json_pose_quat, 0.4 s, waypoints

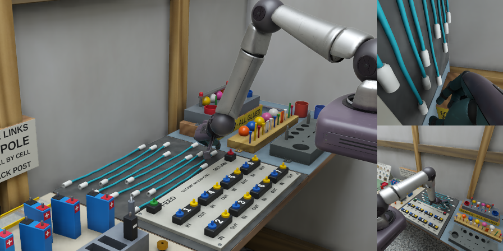R 611 -190 43, 0 -74 -67, 100 1 0, 12, tips 15 27 124, 15 65 125, 6 44 74, -10 40 66, -21 39 60. Base. Camera -196 1218 714, 51 -79 -35, -83 -55 3
{"arm": {"position": [0.611, -0.190, 0.043], "rotation": [0.286, 0.644, 0.649, -0.288], "gripper": 0.012, "thumb": [0.015, 0.027, 0.124], "index": [0.015, 0.065, 0.125], "middle": [0.006, 0.044, 0.074], "ring": [-0.010, 0.040, 0.066], "little": [-0.021, 0.039, 0.060]}, "base": [0.000, 0.000, 0.000]}

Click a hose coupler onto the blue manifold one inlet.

{"arm": {"position": [0.609, -0.191, 0.024], "rotation": [0.280, 0.651, 0.648, -0.279], "index": [0.015, 0.066, 0.125], "middle": [0.006, 0.044, 0.073], "ring": [-0.010, 0.040, 0.065]}}
